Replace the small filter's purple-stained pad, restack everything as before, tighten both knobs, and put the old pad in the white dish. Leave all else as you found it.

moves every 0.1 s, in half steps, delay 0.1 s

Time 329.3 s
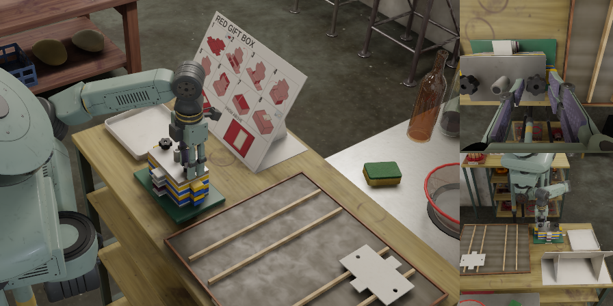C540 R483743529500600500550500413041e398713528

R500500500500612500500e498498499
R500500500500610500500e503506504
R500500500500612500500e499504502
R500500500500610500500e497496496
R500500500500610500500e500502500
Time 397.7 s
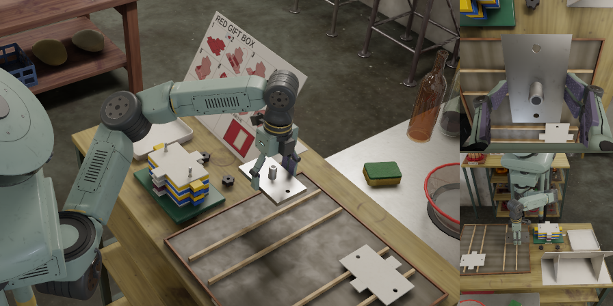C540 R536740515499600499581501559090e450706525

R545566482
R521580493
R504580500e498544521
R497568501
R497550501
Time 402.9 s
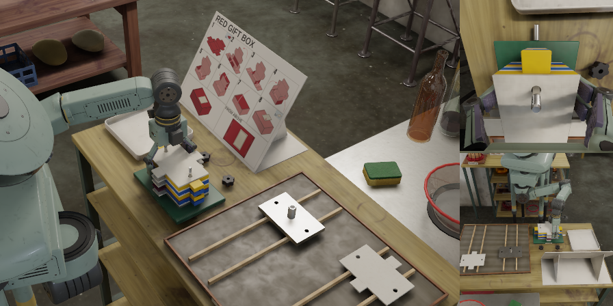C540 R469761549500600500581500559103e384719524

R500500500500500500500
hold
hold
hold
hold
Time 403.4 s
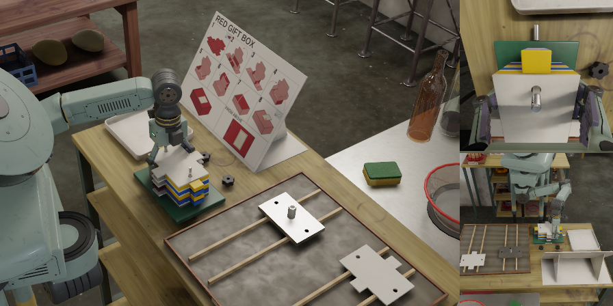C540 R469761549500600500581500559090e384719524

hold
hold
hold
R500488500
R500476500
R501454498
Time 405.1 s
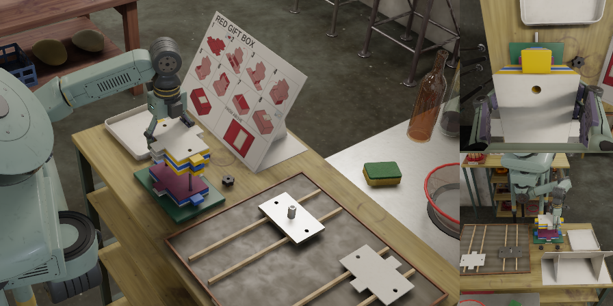C540 R469740549499600501581500559089e388711523

R519490476498500499500
R536492451e523502512
R552496426e536504518
R562498415e545498518
R563498413e555500520
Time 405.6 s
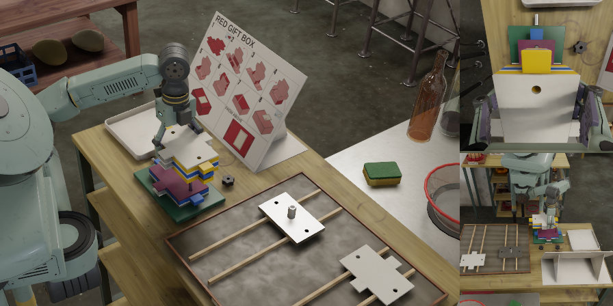C540 R476739538499600500581500559089e393710525

R563498413e562500519
R563498413e568498516
R563498413e575498515
R566500412e578492510
R563506413e573482501
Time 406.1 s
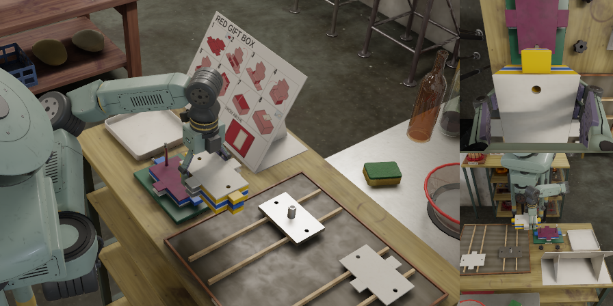C540 R494739514499600500581500559089e411709529

R560518416e569482496
R544542437e551498501
R529564463e530516508
R515578483e511530514
R504582496e499536515
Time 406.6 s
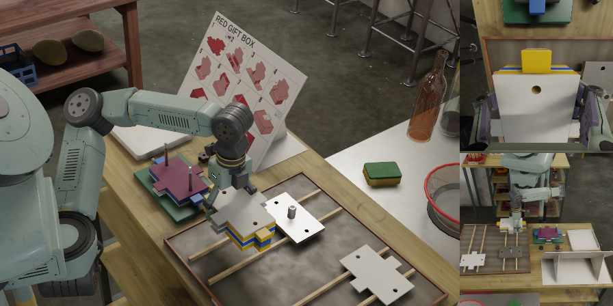C540 R508749495499600501581501559089e427707530

R498572499e496534513
R497552501
R499534502
R499522502500500500513
R500510500
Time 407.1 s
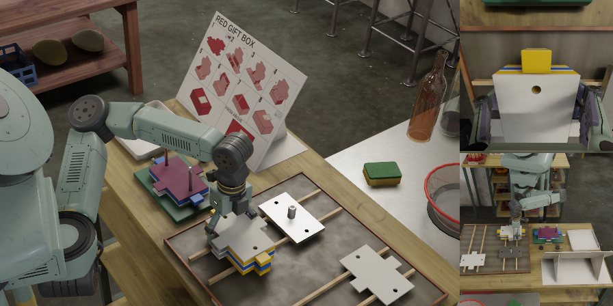C540 R508766495499600500581500559089e427715533

hold
hold
hold
hold
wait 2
R500482500
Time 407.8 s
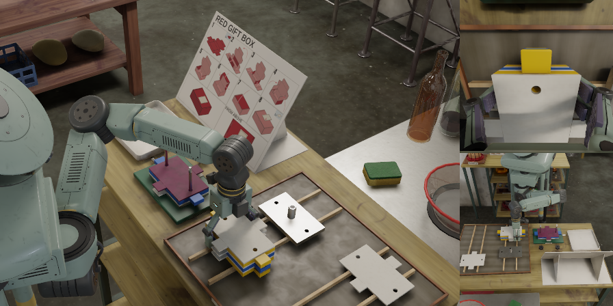C540 R508767495499600500581500559103e427715533

R500460500
R500426500
R498398504501500498500
R486394520e485468486
R468406542498500499496
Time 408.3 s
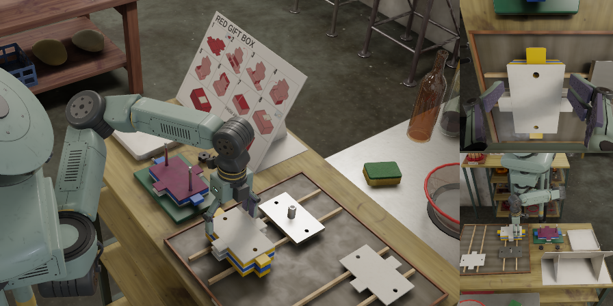C540 R508752495500600500581500559103e427708530

R448450570
R432486593
R423502607
R422504609e408514488
R423504605e418508482
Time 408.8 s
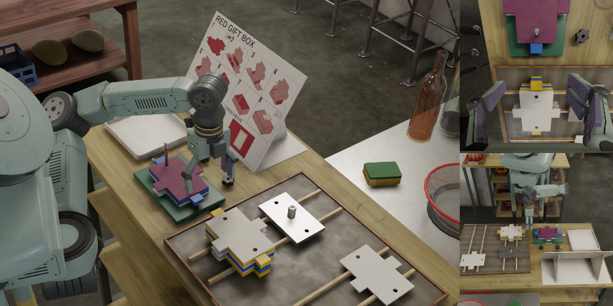C540 R493740515501600499581500559099e410711530

R421502606e425502476
R425502601e435496474
R432502593
R450502569
R469504545
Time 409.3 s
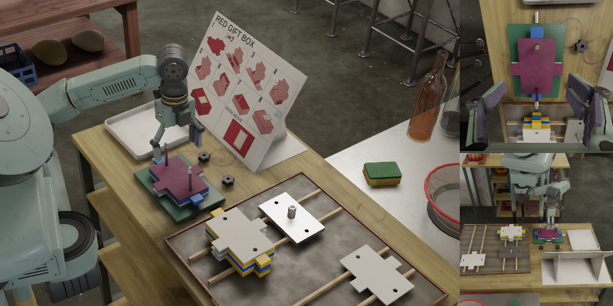C540 R473740543501600499581500559099e391712524

R485502522
hold
hold
hold
hold
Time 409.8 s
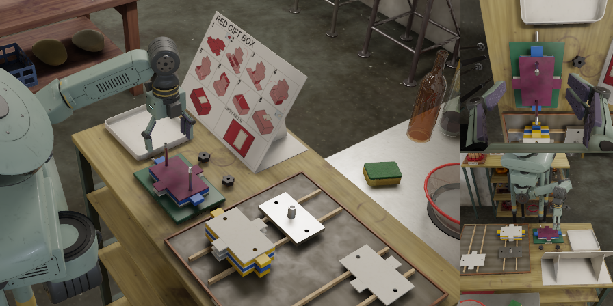C540 R468740549500600499581500559099e388714524

R503514499e493492492
R502532501e487486487
R500554500
R500572500
R500576500
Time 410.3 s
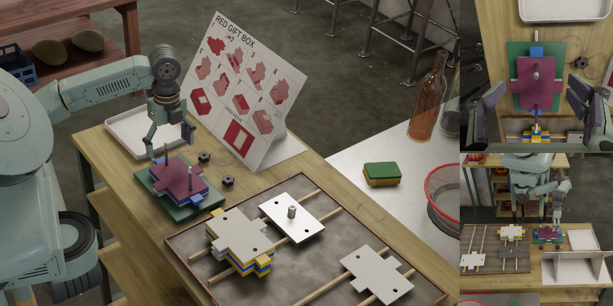C540 R469747549500600500581500559099e386713523

R500568500503500499500
R500548500
R500528500
R500514500
hold
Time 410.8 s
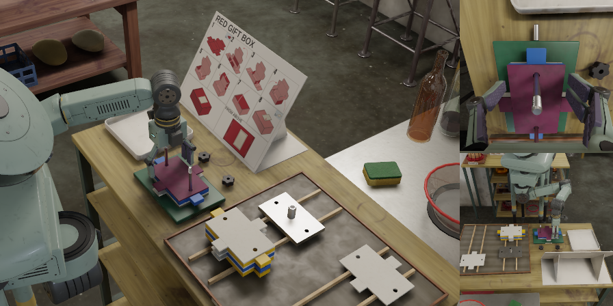C540 R469763549500600501581499559099e383720524

hold
R500500500500500500485
hold
hold
hold
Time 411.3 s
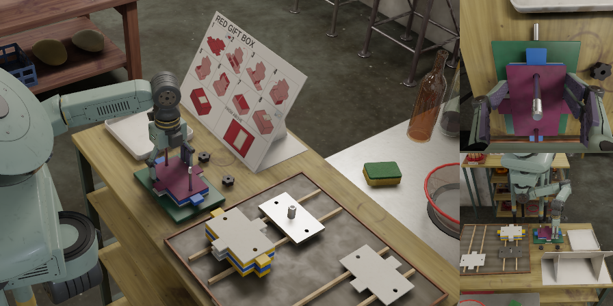C540 R469763549500600501581499559090e383720524

hold
hold
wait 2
R500488500
R500474500
R500454500
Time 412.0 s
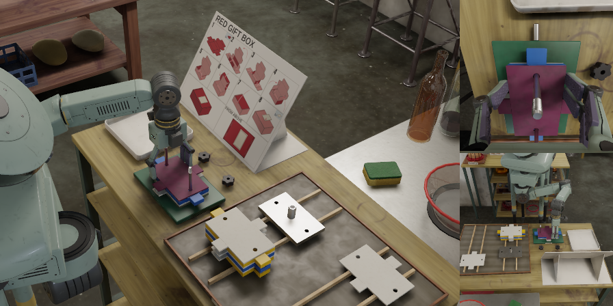C540 R469762549500600501581499559089e383720524

R500438500
R500428500
R500430500
R500442500e514480498
R500464500e513500506
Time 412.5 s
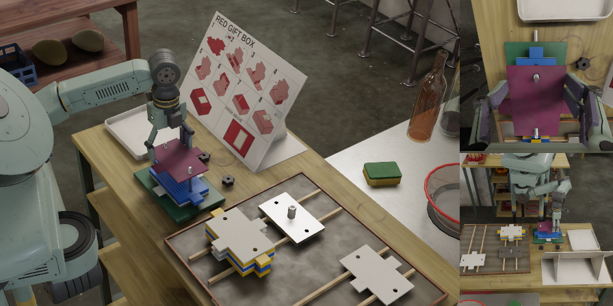C540 R469746549501600501581499559089e386712522

R500484500e510506507
hold
R500500500
hold
R499500502
R494496513
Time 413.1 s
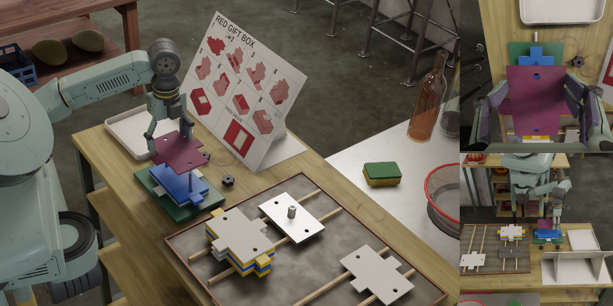C540 R469741549501600501581499559089e388712523

R488492530
R474494561
R460498590
R452500606
R449502613
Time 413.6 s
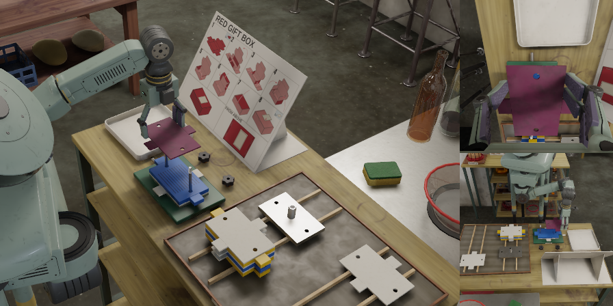C540 R462740564501600500581500559089e388713523

R450502614
R449502616
R448502615
R450508609
R458536593
